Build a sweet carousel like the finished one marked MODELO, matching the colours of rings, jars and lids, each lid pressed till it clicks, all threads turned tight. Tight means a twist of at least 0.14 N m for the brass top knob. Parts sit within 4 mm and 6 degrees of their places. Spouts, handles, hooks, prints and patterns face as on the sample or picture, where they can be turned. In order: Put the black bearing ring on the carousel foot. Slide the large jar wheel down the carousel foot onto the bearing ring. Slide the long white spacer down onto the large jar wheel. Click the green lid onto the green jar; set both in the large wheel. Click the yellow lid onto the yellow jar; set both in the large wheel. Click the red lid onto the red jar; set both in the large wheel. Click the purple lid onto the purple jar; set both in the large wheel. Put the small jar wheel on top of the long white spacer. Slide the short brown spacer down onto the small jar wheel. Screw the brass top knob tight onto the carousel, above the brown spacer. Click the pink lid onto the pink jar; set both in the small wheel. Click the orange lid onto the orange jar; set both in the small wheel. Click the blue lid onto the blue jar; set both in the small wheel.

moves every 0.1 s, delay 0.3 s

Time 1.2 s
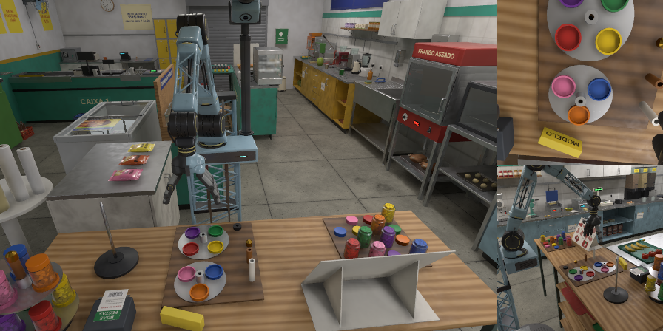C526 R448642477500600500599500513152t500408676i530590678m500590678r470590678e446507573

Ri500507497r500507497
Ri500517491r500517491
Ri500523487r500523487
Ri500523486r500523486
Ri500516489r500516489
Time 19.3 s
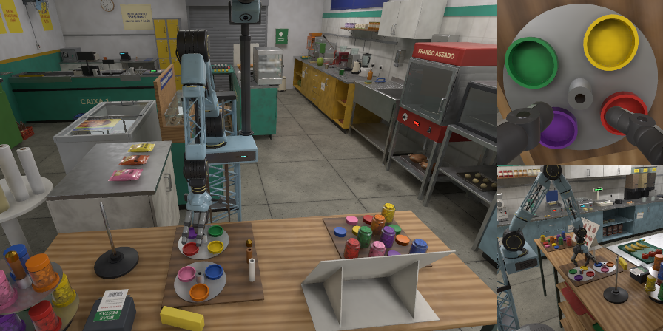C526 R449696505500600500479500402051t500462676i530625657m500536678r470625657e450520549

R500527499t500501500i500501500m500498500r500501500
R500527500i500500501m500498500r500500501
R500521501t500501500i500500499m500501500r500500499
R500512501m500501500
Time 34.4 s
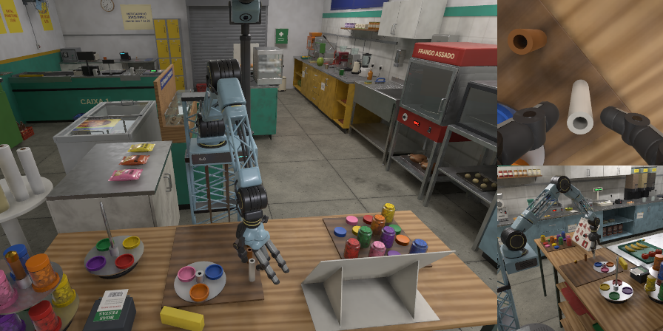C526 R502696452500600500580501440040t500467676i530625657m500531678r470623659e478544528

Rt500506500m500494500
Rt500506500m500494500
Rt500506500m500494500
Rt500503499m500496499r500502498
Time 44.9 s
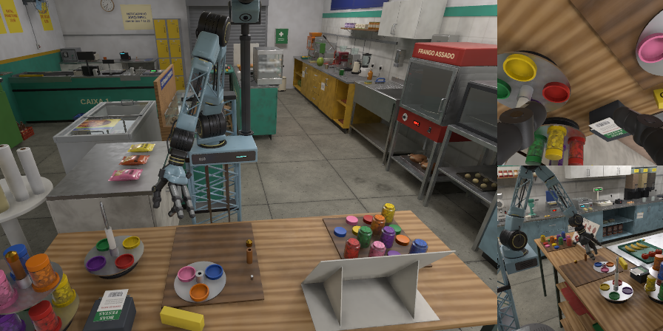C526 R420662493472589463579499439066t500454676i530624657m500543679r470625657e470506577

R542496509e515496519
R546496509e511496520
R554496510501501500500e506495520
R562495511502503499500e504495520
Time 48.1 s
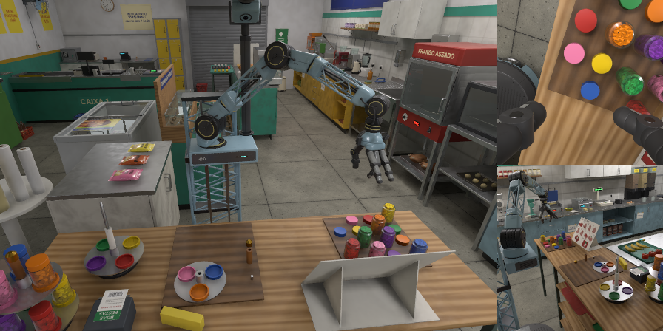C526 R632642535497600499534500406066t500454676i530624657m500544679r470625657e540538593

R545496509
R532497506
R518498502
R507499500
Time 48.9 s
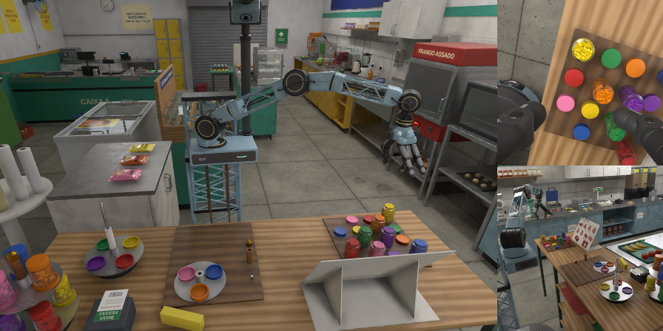C526 R661640541500600500532500405066t500454676i530624657m500544679r470625657e556562589

R499499498
R497500496 B502500504
R495500496500501500500 B504500509
R496500499 B506500513
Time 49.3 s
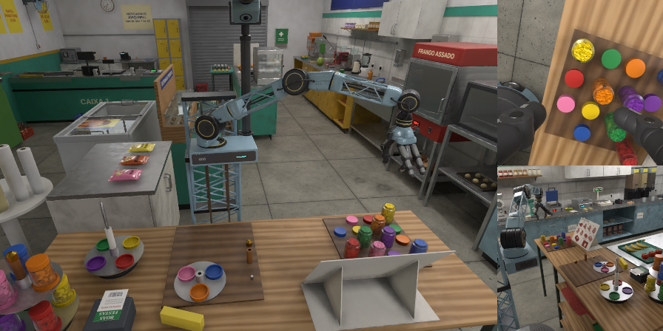C526 R661640541500600500532500405066t500454676i530624657m500544679r470625657e556562590

R496499500 B506500514
R496499498500501500500 B505500512
R495499493
R493499488500502500500 B501500502
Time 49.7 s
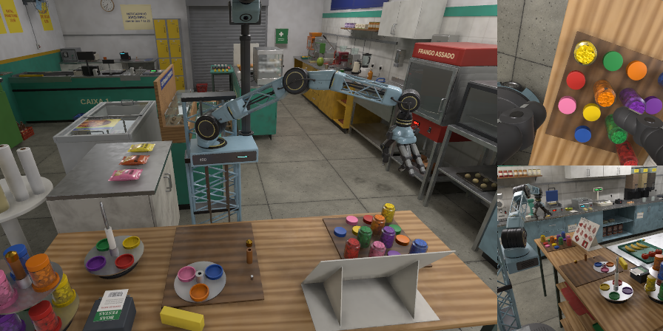C526 R662640543500600500533500406066t500454676i530624657m500544679r470625657e556561590

R492500485500502500500 B501500502
R493500488500502500500 B502500504
R495500493 B502500505
R496499496500501500500 B503500506
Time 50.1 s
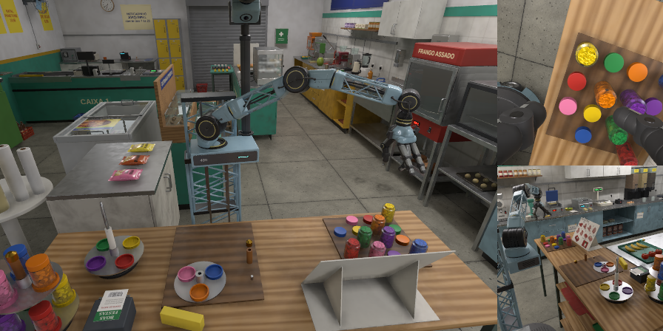C526 R661640542500600500533500405066t500454676i530624657m500544679r470625657e556559590

R495499496500501500500 B504500508
R495500495500501500500 B504500510
R495500494500501500500 B505500512
R493499493500502500500 B505500513
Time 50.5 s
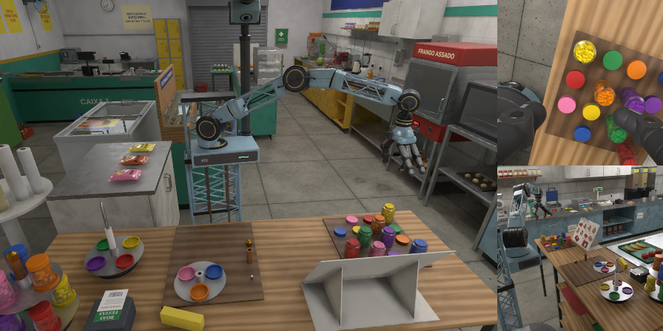C526 R661640542500600500533500405066t500454676i530624657m500544679r470625657e556558590

R491499490500502500500 B506500514
R490500487500503500500 B507500514
R490500487500503500500 B508500516
R489500486500503500500 B507500517
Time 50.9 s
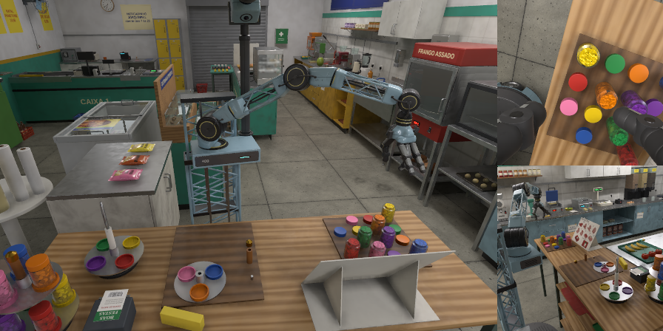C526 R662640545500600500534500406066t500454676i530624657m500544679r470625657e557557590

R488499486500503500500 B507500518
R487499485500503500500 B508500518
R488499482500503500500 B509500519
R487500481500504500500 B509500519
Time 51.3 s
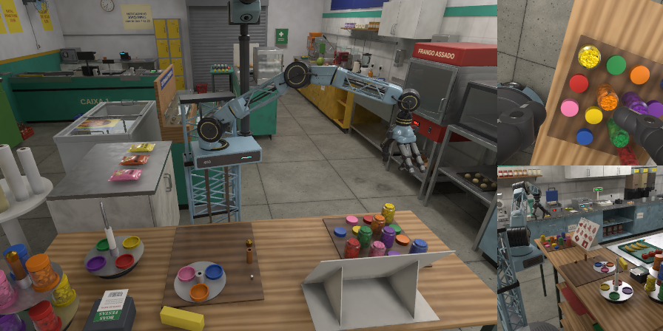C526 R663640546500600500534500406066t500454676i530624657m500544679r470625657e557554590

R487500482500504500500 B508500519
R486499482500504500500 B508500519
R486499480500503500500 B508500519
R486499480500503500500e495493497 B509500519
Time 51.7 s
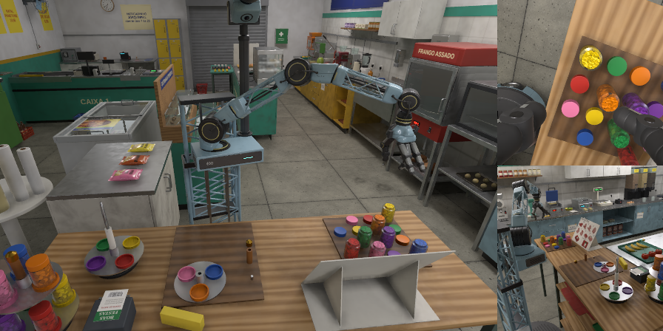C526 R663640546500600500534500406066t500454676i530624657m500544679r470625657e558551590

R486500480500504500500 B508500518
R487500481499504500500 B508500518
R487500480500504500500 B507500517
R487499481500503500500 B507500517
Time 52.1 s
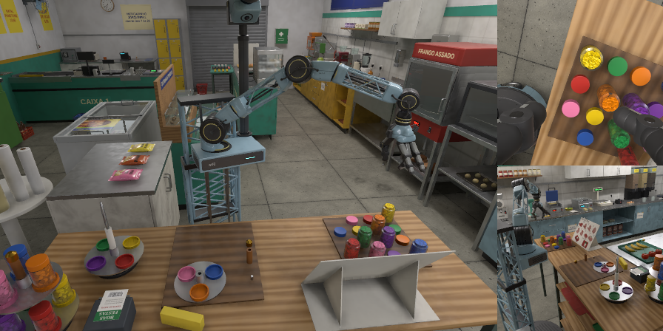C526 R663640547500600500535500406066t500454676i530624657m500544679r470625657e558548590

R488499481500503500500 B507500515
R488499483500503500500 B507500514
R489500482500503501500 B506500513
R490500483500503501500 B505500512
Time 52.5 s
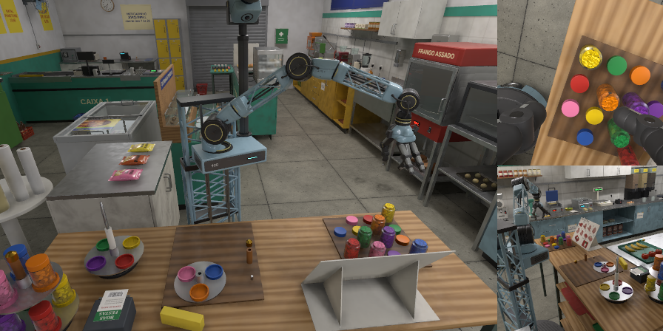C526 R663640546501600500535500406066t500454676i530624657m500544679r470625657e558546590

R491500486500503500500 B505500510
R492499486 B504500509
R492499486500502500500 B503500508
R494499488499502500500 B502500506
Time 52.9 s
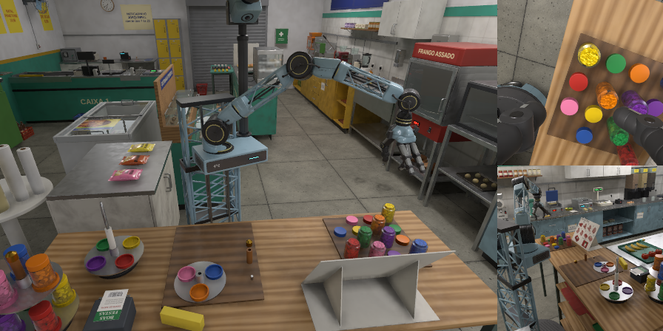C526 R662640545500600500534500406066t500454676i530624657m500544679r470625657e559544589

R495500491499502500500 B502500504
R496500492
R496500493500501500500
R497500495
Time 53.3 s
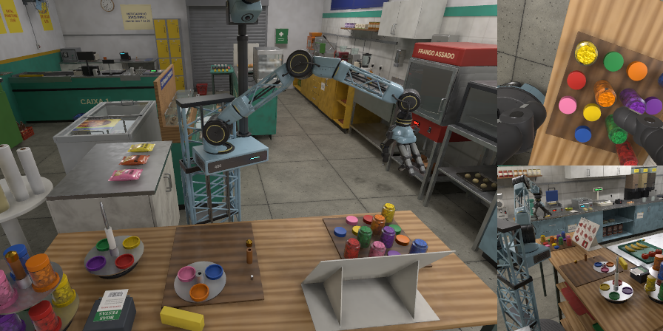C526 R662640543500600500533500406066t500454676i530624657m500544679r470625657e559543588

R498500496
hold
hold
hold
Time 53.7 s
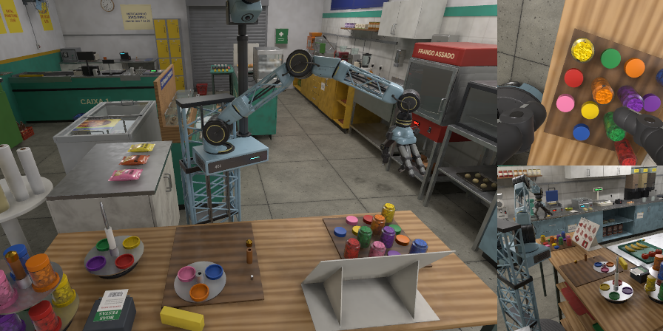C526 R661640540500600500532500405066t500454676i530624657m500544679r470625657e559542588

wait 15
R501507497
R503517494
R505532489500497500500
R507543485500492500500
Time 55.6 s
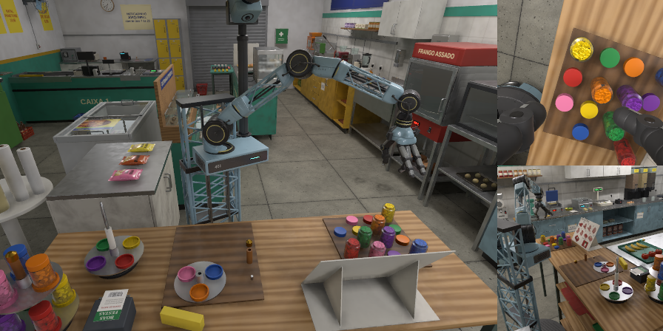C526 R660640540500600500532500405066t500454676i530624657m500544679r470625657e559543587

R508555480500484500500
R510561478500477500500
R511565477500473499500
R511564477500474499500
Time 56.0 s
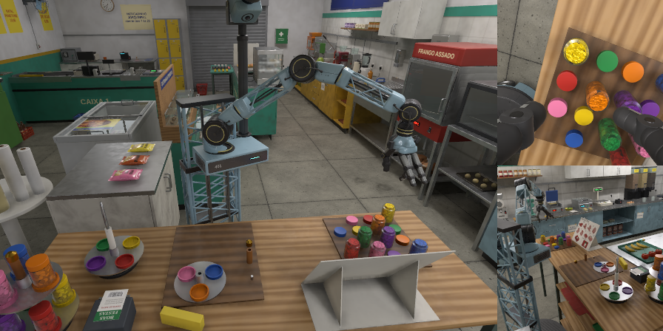C526 R662651536500600499537500407066t500454676i530624657m500544679r470625657e563548584

R509558479500480499500
R508550482500486499500
R506536488
R505523492
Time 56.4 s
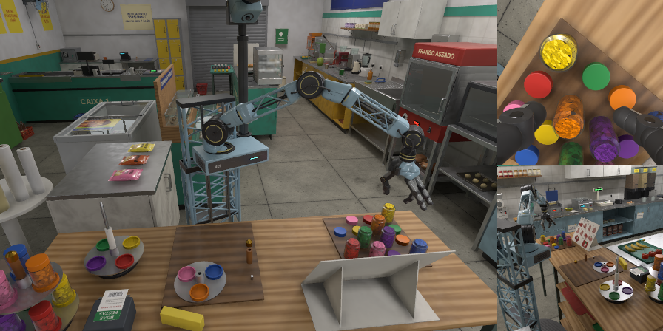C526 R667677527499600500566500425066t500454676i530624657m500544679r470625657e570564573

R503510496500500499500
R500504498
hold
hold
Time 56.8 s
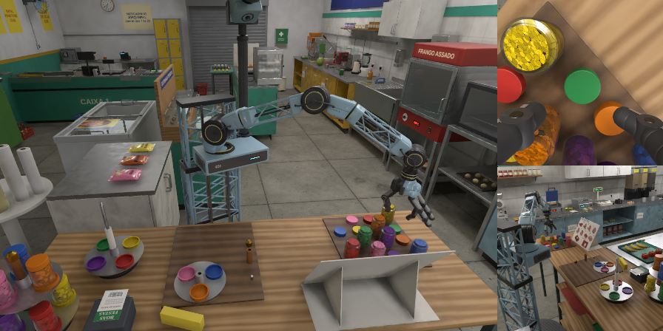C526 R670693521500600500575500434066t500454676i530624657m500544679r470625657e574577567

hold
hold
R500507500
R500516500
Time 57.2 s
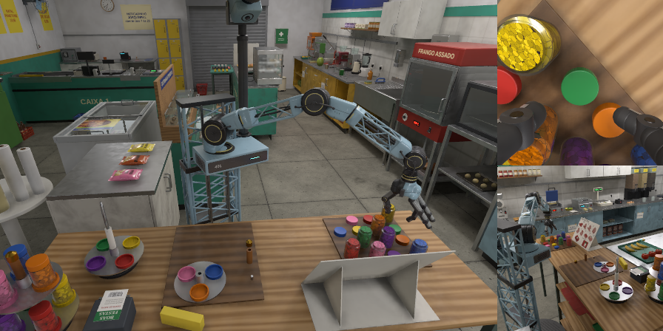C526 R670694521500600500575500434066t500454676i530624657m500544679r470625657e574578567

R500530501
R500536500
R499536500e507521501
R500527500
R500517501
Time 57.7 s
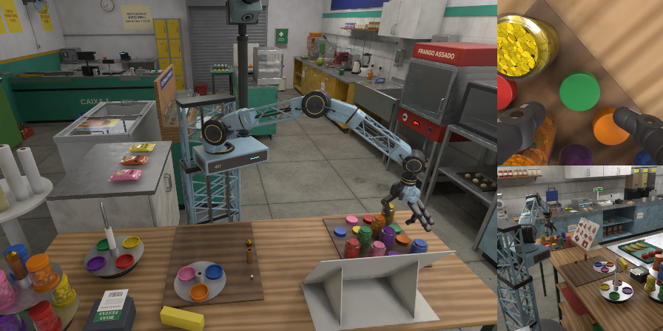C526 R670702521500600500575500434066t500454676i530624657m500544679r470625657e576584566

R499510500
hold
hold
hold
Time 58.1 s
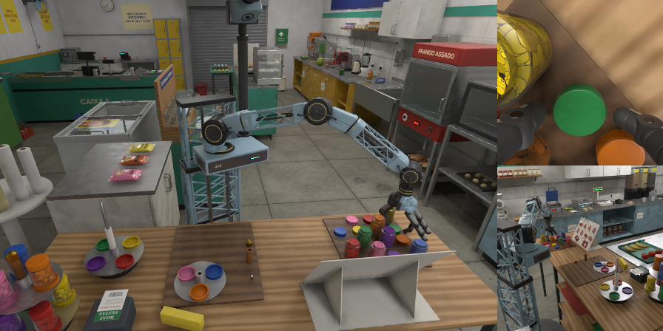C526 R670711521500600500575500434066t500454676i530624657m500544679r470625657e578589566

hold
R500500500t500502500m500498500
Rt500505500m500495500
hold
R500499500t500505500m500494500
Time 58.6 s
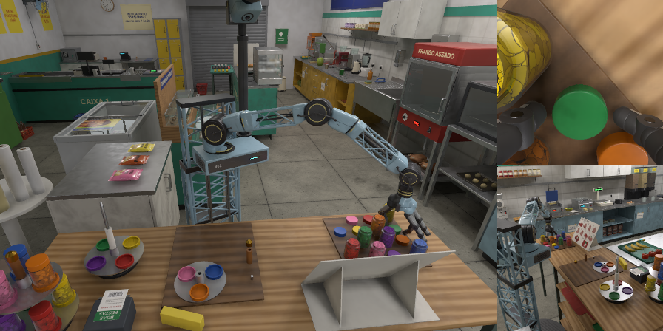C526 R670713521500600500575500434066t500454676i530624657m500544679r470625657e578589566

Rt500505500m500494500
Rt500505500m500494500
R500500500t500506500m500494500
R500499500t500504499m500493498
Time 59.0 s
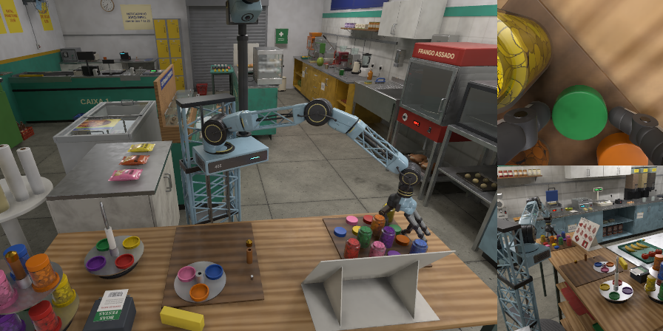C526 R670713521500600500575500434056t500459676i530624657m500538679r470625657e578589566

R500491500500499500500t500512497i500497502m500480494r500494505
R500481500500496500500t500521494i500493506m500467488r500493506
R499468501500489500500t500524493i500492507m500464487r500493506
R498460501500481500500t500525493i500492506r500492506
R499456502500472500500i500492506r500492506
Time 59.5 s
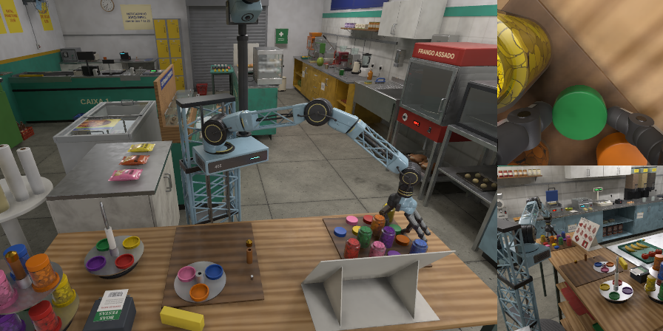C526 R670712521500600500575500434049t500462676i530624658m500534678r470624657e578589566

R498458502500466500500i500492506r500492506
R497461504500464501500i500492505r500492505
R496462503500464500500i500492505r500492505
R491464500500464500500i500496502r500492505
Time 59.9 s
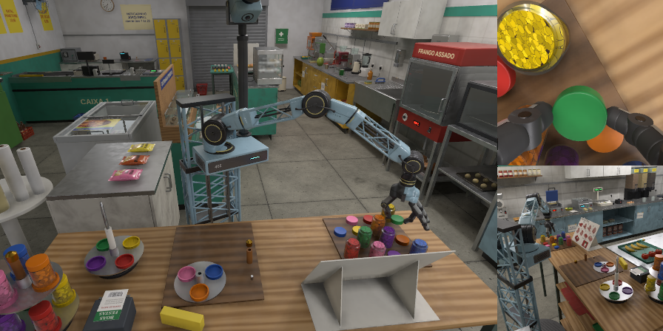C526 R670697521501600500589499454047t500463676i530614666m500533678r470614665e574578566

R484468495500463501500i500495503r500492505
R476477487500463501500i500495503r500493504
R471487482501463500500
R468496478501464500500
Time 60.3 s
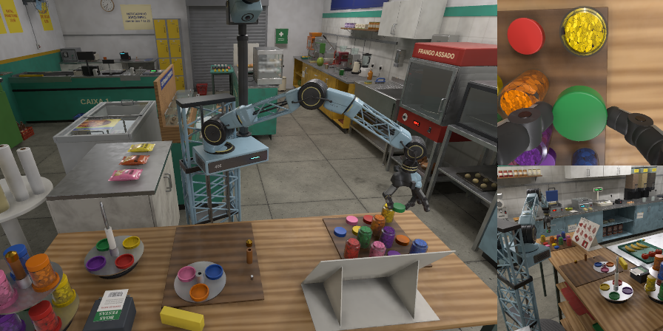C526 R667680522501600499599500510047t500463676i530605671m500533678r470604672e567565562

R468500477500464500500
R469504478500464501500e480487480
R469504479500463501500r500498500e480489479
R467505479500463501500e478490477
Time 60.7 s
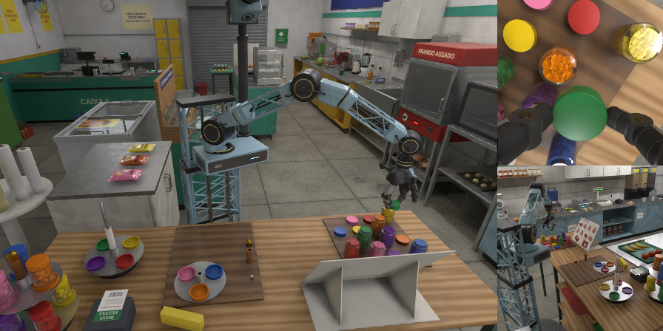C526 R655676515501600500581500558047t500463676i530601674m500533678r470599675e557556554

R466505478500464500500e475489476
R463505479501469500500r500498501e475488478
R463506480501476500500
R469504484500485500500
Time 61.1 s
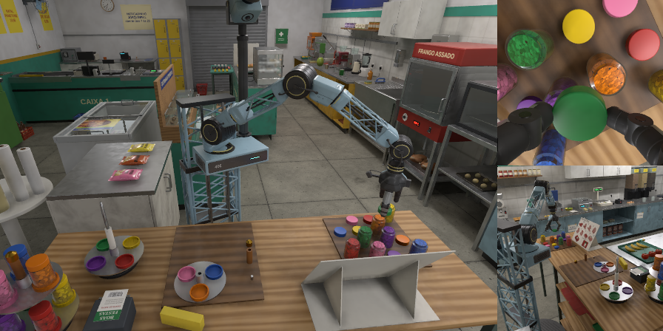C526 R644677508500600499547501588047t500463676i530600674m500533678r470597675e551552547

R477503488500493500500
R488502495
hold
hold
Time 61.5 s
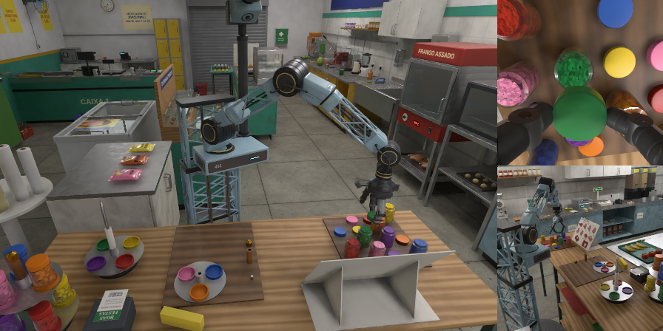C526 R629680499500600500512500599047t500463676i530600674m500533678r470595676e540547539

R500499500
hold
hold
R497506501
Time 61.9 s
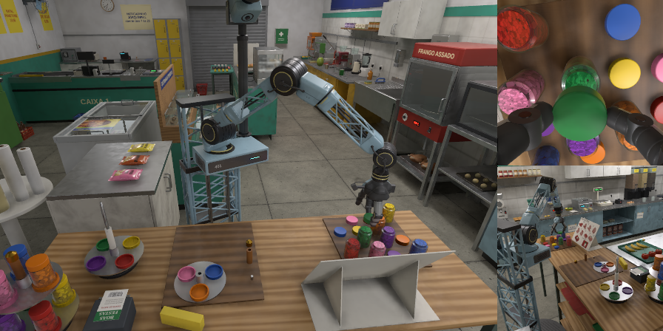C526 R627680499500600500512500599047t500463676i530600674m500533678r470595676e539547538

R495514501
R494523501
R495527500
R497525500
R499520500
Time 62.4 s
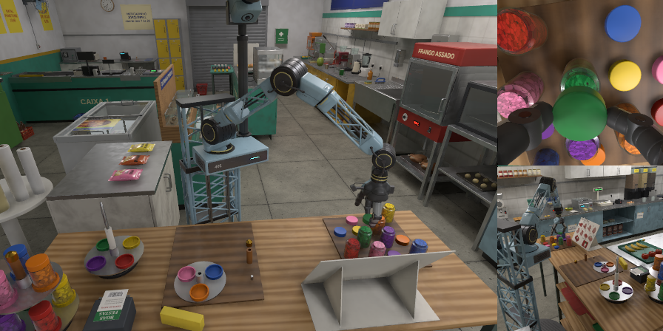C526 R626684499500600500512500599047t500463676i530600674m500533678r470595676e540548537

R500515500
R499515500
R499514500
R499515500
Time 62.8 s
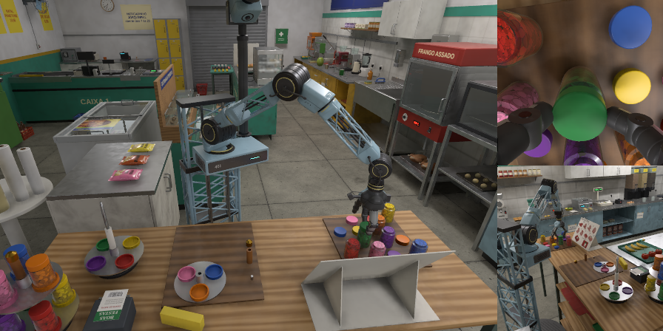C526 R625692499500600500512500599047t500463676i530600674m500533678r470595676e542552536

R499515500
hold
R499512500
hold
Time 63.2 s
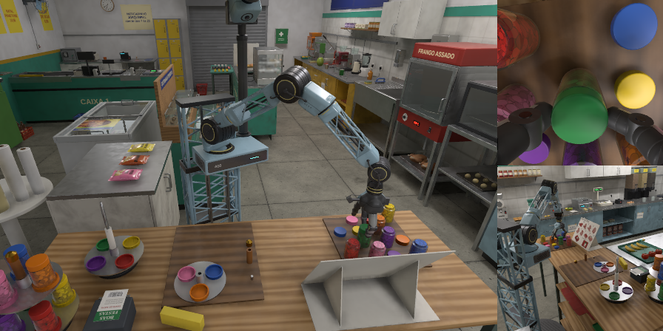C526 R625696499500600500512500599046t500463675i530600674m500533677r470595676e543554535

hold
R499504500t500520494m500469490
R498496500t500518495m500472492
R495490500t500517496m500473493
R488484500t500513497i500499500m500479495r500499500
